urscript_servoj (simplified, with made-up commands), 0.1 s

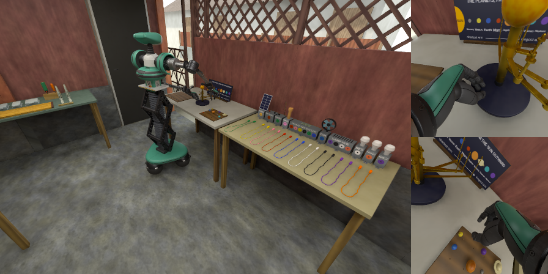R joints 28 94 -66 102 59 -18 37, 382 -486 936, -2 1 -100, 100 -7 -2, 16, tips 15 25 124, 15 69 126, 6 44 74, -10 40 66, -21 39 60. L joints 28 -8 -66 59 -18 -46 106, 453 -198 841, 13 -52 -85, -97 -26 0, 6, tips 15 -36 124, 24 -57 125, 6 -57 126, -10 -41 66, -22 -39 60. Torso joints 412. Base. Camera -1255 -1616 1659, 68 51 -53, 60 -80 -1
right: servoj([0.4853, 1.6405, -1.1510, 1.7770, 1.0359, -0.3190, 0.6399])
right: rq_move(211)
right: set_thumb([0.015, 0.025, 0.124])
right: set_index([0.015, 0.069, 0.126])
right: set_middle([0.006, 0.044, 0.074])
right: set_ring([-0.010, 0.040, 0.066])
right: set_little([-0.021, 0.039, 0.060])
left: servoj([0.4880, -0.1402, -1.1504, 1.0215, -0.3085, -0.8013, 1.8417])
left: rq_move(239)
left: set_thumb([0.015, -0.036, 0.124])
left: set_index([0.024, -0.057, 0.125])
left: set_middle([0.006, -0.057, 0.126])
left: set_ring([-0.010, -0.041, 0.066])
left: set_little([-0.022, -0.039, 0.060])
set_torso([0.412])
set_base([0.000, 0.000, 0.0000])

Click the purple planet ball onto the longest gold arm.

right: servoj([0.4572, 1.6173, -1.2062, 1.6638, 0.9125, -0.2510, 0.8371])
right: set_index([0.015, 0.069, 0.125])
right: set_little([-0.021, 0.039, 0.059])
left: servoj([0.4914, -0.1557, -1.1506, 0.9690, -0.3086, -0.7772, 1.8515])
left: rq_move(218)
left: set_thumb([0.015, -0.036, 0.125])
left: set_index([0.024, -0.057, 0.126])
left: set_middle([0.006, -0.073, 0.132])
left: set_little([-0.021, -0.039, 0.060])
set_base([0.000, 0.000, 0.0002])
